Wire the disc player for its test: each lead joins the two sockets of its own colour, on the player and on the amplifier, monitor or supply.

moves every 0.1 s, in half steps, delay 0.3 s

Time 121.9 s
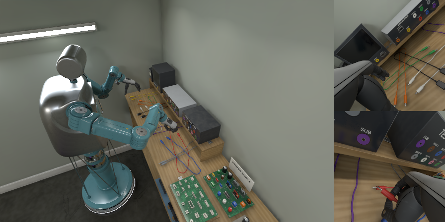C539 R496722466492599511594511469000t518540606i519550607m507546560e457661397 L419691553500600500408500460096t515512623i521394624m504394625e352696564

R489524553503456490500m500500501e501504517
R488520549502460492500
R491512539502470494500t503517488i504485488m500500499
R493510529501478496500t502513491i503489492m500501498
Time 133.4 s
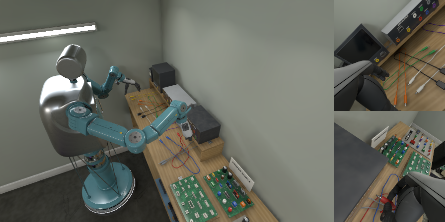C539 R519693429502590544531542415000t517535606i519554609m507544563e456651383 L419691553500600500408500460096t515512623i521394624m504394625e352696564

R515500507
R513500504
R513500506
hold
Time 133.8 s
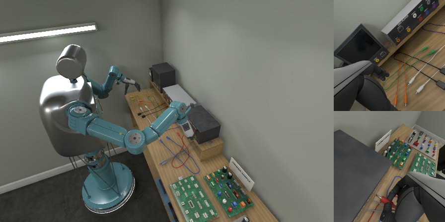C539 R523693431507588547535542416000t517535606i519554609m507544563e456652382 L419691553500600500408500460096t515512623i521394624m504394625e352696564

hold
hold
R507500504
R512498508
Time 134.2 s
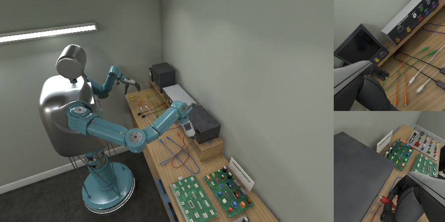C539 R524693432507588548535542416000t517535606i519554609m507544563e456652384 L419691553500600500408500460096t515512623i521394624m504394625e352696564

R516498509
R515500511e507490517
R517498514
R518498514
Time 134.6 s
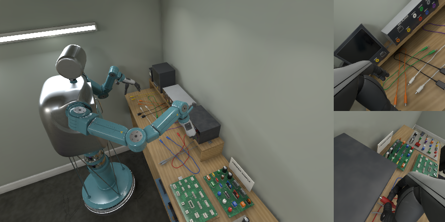C539 R526693432507588547535542416000t517535606i519554609m507544563e457652385 L419691553500600500408500460096t515512623i521394624m504394625e352696564

R517498514
hold
hold
hold
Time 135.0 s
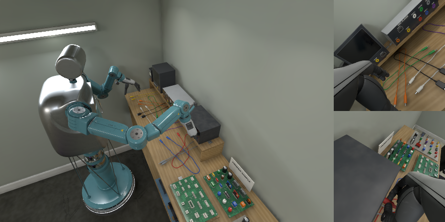C539 R527693433507588547534542416000t516535606i519554609m507544563e458650387 L419690553500600500408500460096t515512623i521394624m504394625e352695564

R504500506500500500500t502511494i502488493
R501500503t501500500i500499500
R501500503t500499500i500501500
R501500503t500498500
Rt500497500i500501499
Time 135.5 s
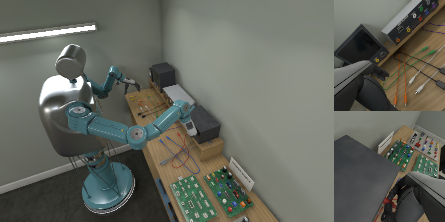C539 R527693433508588547534542416000t516535606i520554609m507544563e458650387 L419690553500600500408500460096t515512623i521394624m504394625e352695564

R500500500t500497500i500501499
R496492494t500491500i498511499m500499504
R489482488t501493500i498511498m500500506
R480480483498498499500t502497500i499508499m499500507
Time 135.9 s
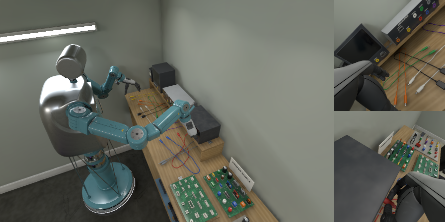C539 R527693433507588547534542416003t515532606i519557609m507544563e458650387 L419691553500600500408500460096t515512623i521394624m504394625e352695564

R470484484498492499500t502502500i500501500m499500506
R458490488494476498500m500500505
R449496496490460497500
R442508510485444493500m500500502
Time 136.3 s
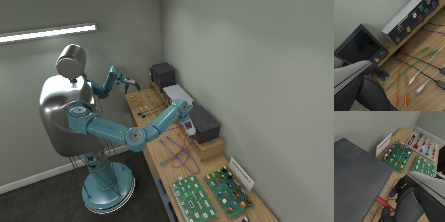C539 R524690430507588547536541416015t517526606i517567608m506544569e457649384 L419691553500600500408500460096t515512623i521394624m504394625e352695564

R438522528484434491500
R440538550485428489500e488508479
R445554566485422487500
R455568580489420484500
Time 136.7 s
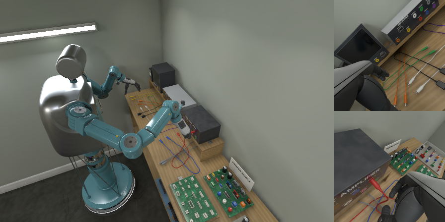C539 R513690431497592540562533429012t518528606i517566608m506544573e453650375 L419691553500600500408500460096t515512623i521394624m504394625e352695564

R466578586492420480500
R481582584496422480500
R494582576498424480500
R510576560502432482500e501526521
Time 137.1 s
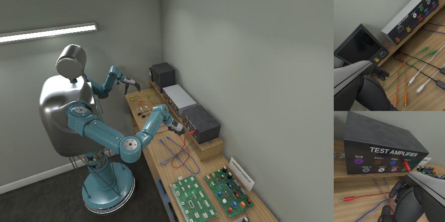C539 R502702445489596526594519471012t517528606i517566608m506544574e451654373 L419691553500600500408500460096t515512623i521394624m504394625e352695564

R521566547503442484500
R527552532504456487500
R527540519505472491500
R518522508503486497500
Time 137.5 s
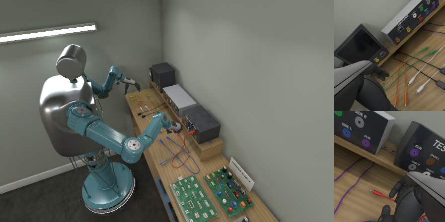C539 R501719459490598519597505522012t518528606i517566608m506544574e451661378 L419691553500600500408500460096t515512623i521394624m504394625e352696564

hold
hold
hold
hold
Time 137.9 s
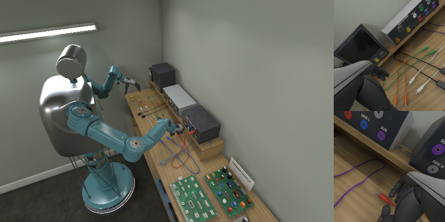C539 R506726463491598519591500540012t518528606i517566608m506544574e452664382 L419691553500600500408500460096t515512623i521394624m504394625e352696564

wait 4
R508512507508500482500
R515524511515500467500
R515528511512500475500
R514524509
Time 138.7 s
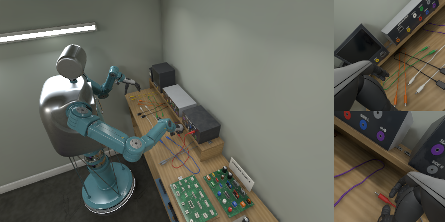C539 R506725463493598519592499540012t518528606i517566608m506544574e452664382 L419691553500600500408500460096t515512623i521394624m504394625e352696564

R514522509
R510522503t500502500i500497500
R506514502t500504500i501495500
Ri501494499
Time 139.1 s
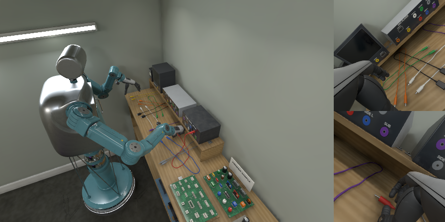C539 R510731465507596526590483539012t518528606i517566608m506544574e449670382 L419691553500600500408500460096t515512623i521394624m504394625e352696564

Rt500503501i501494500
Rt500503501i500495500
Ri500495500
Rt500503500i501495500
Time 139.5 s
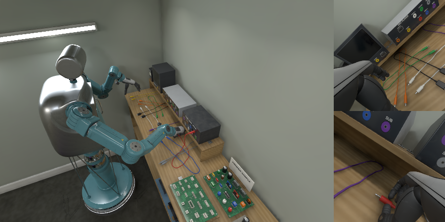C539 R511732466507596526590483539006t518531606i518561608m506544574e449671384 L419691553500600500408500460096t515512623i521394624m504394625e352696564

Ri501495500
Rt500505497i501493496m500500499
Rt501513493i502487491m500500497
Rt502519488i504482485
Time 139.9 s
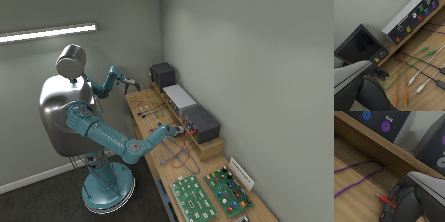C539 R511733466507596526590483539001t518534606i519556609m506544574e449671384 L419691553500600500408500460096t515512623i521394624m504394625e352696564

Ri504483487m500500497
Rt502520489i504480486m500500497
Rt502520489m500500497
Rm500500497
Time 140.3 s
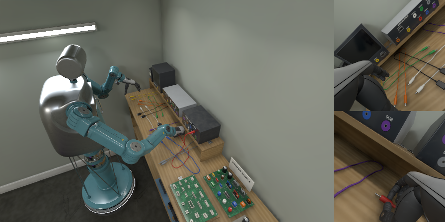C539 R511733466507596526590483539000t518535605i519555608m506544571e449671384 L419691553500600500408500460096t515512623i521394624m504394625e352696564

hold
R496502499498502499500t502520488m500500497
R480494491497508503500
R463482486496516507500
R449464483495534515500t502518489i504482486m500501497e497490482
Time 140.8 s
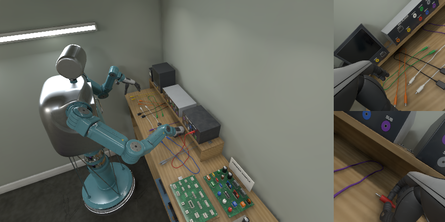C539 R511733466507596526590483539000t518535606i519555609m506544567e449671384 L419691553500600500408500460096t515512623i521394624m504394625e352696564

R440450491494552525500t502515492i504484489
R436438509493568534500t502517490i504483487
R439434526496570537500t502519488i504481485
R461452523496548524500t503520488i505480485
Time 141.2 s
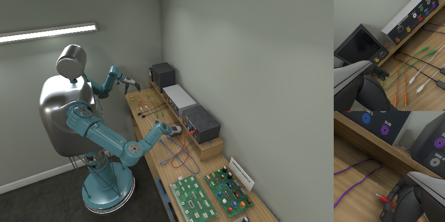C539 R504729463505597523595489528000t518535606i519555609m506544565e448671380 L419691553500600500408500460096t515512623i521394624m504394625e352696564

R484480510t502520488
Rt502518489i504482486
Rt501515492i503485489m500501499
Rt501510495i503489492
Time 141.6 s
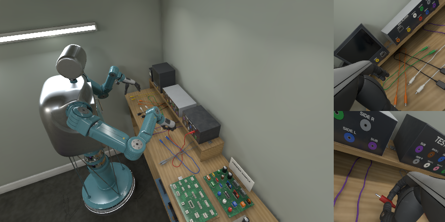C539 R492717466493598521598510485000t518535606i519555609m506545563e451670389 L419691554500600500408500460096t515512623i521394624m504394625e352695564

Rt501509496i502490493
R499500502501502503500
R484478530505526512500
R462446572510560528500e520498599
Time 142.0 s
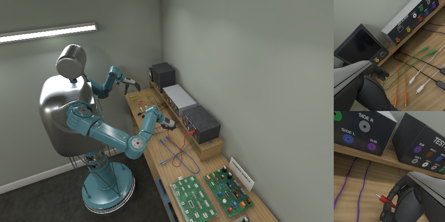C539 R492717466493598520598511484000t518535606i519555609m506546562e451670390 L419691553500600500408500460096t515512623i521394624m504394625e352695564

R451430606515580537500t501511494i502489492m500499501e518494638
R453434619522586537500t501513493i503487491e510482644
R461454612525582531500t502516491i503485489e504470617
R473472596528574524500t502518490i502483488e497472585
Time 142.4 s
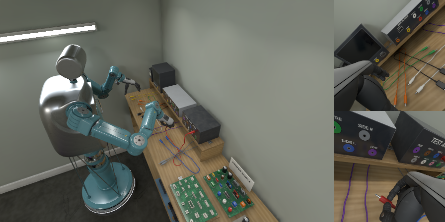C539 R488712473488596526591521465001t518534607i519555609m506546562e453670399 L419691553500600500408500460096t515512623i521394624m504394625e352696564

R484490568524560516500t503519488i504482486e496482551
R495500542520546511500t503521487i505481485e496496526
R513504525513528506500e497498516
R531504521506512502500t502516491i504484489m500501499
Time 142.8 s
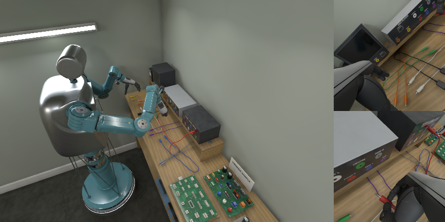C539 R481702497489586550551548429000t518534606i519555608m506545563e454666424 L419691553500600500408500460096t515512623i521394624m504394625e353696564

R537500516t501512494i503488492
R528500511t500509495i502490493
R515498505
R506500502
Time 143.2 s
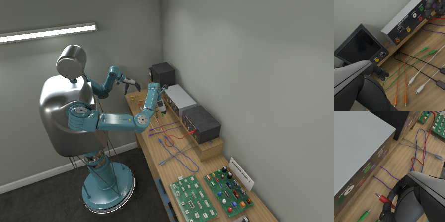C539 R483702504497580559532557424000t518535606i519555609m506545562e454664429 L419691553500600500408500460096t515512623i521394624m504394625e353696564

hold
hold
R500500500
R502500501499500502500
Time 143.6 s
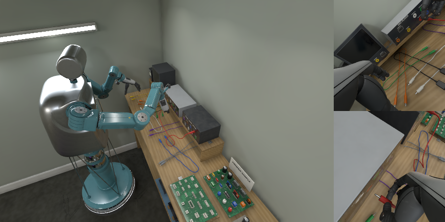C539 R487702506497580559532557424001t518534606i521555609m506546562e454662431 L419691553500600500408500460096t515512623i521394624m504394625e353696564

R510500501496504513500
R516500503489508526500t502510495m500499501
R515500505491506522500
R511500506t502511495i500489493
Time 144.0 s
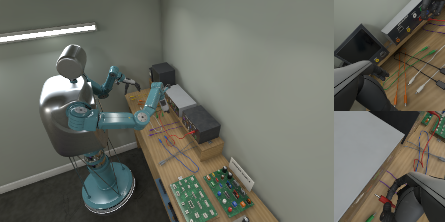C539 R487702506497580559532557424001t518534606i521555609m506546562e454662432 L419691553500600500408500460096t515512623i521394624m504394625e353696564

R511500504
R513498504t502510495i501490493
Ri502490494
hold
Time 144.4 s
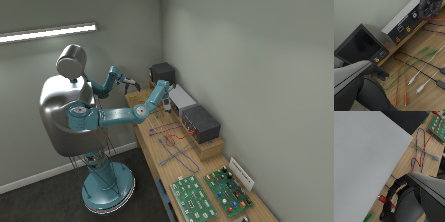C539 R490702507488582555521557420000t518534606i520555608m506545563e452657439 L419691553500600500408500460096t515512623i521394624m504394625e353696564

Rt502512494i503488492
Rt502514493i503487491
Rt502516491i504485489
R504500501t502518489i504483487
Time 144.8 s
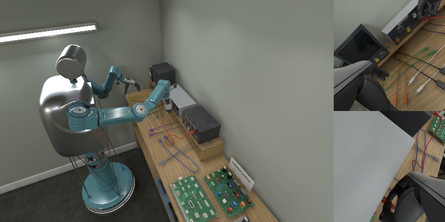C539 R491702507488582555522557420000t519534607i519555609m506545563e452656441 L419691553500600500408500460096t515512623i521394624m504394625e353696564

R506500502t502520488i504481486
R508500502t503521487i505481485
R509500505
R509500505
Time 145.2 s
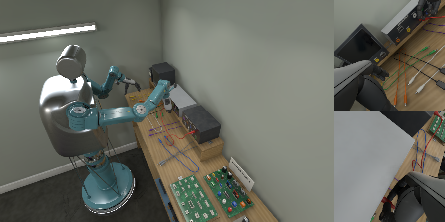C539 R491702507488582555521557420000t519535606i519555609m506545563e452656441 L419691553500600500408500460096t515512623i521394624m504394625e352696564

hold
hold
R498500499
R487500496
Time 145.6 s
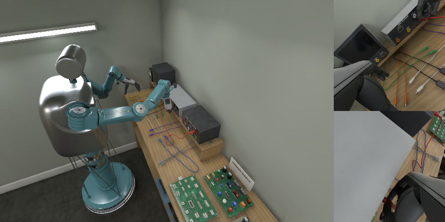C539 R491702507488582555521556420000t518535606i519555609m506545563e452655441 L419690553500600500408500460096t515512623i521394624m504394625e352696564

R478500491
R472500489t502517490i504483488e509510473
R482500492t501513493i503487491m500501499
R493500496t501510495i503489493
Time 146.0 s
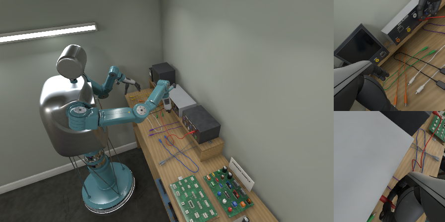C539 R490702507489582555522557420000t519535606i519555609m506545563e452657440 L420691553500600500408500460096t515512623i521394624m504394625e353696564

Ri502490493
Rt500509495
Rm500500501
R504500501501498496500
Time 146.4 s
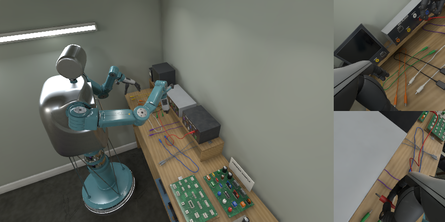C539 R486702506489582556522557420001t519535607i519555609m506546562e453658436 L419691553500600500408500460096t515512623i521394624m504394625e352696564

R513498504507492485500
R519498506509488480500
R517498506
R513500506
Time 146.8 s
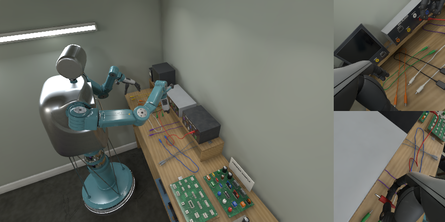C539 R487702506490582556524557421001t518534607i521555608m506546562e453658436 L419691553500600500408500460096t515512623i521394624m504394625e352696564

R513500506
R510500503t502510495
Rt503511494i500489492
R506500502t503513493i500487491
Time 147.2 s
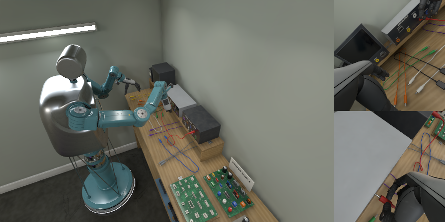C539 R491701507493581558532557424001t518534607i521555608m506546563e454659434 L419691553500600500408500460096t515512623i521394624m504394625e352696564

Rt504515492i502485490
Rt503513493i503488492
Rt502515492i503486491
R504500499t503517490i504484489
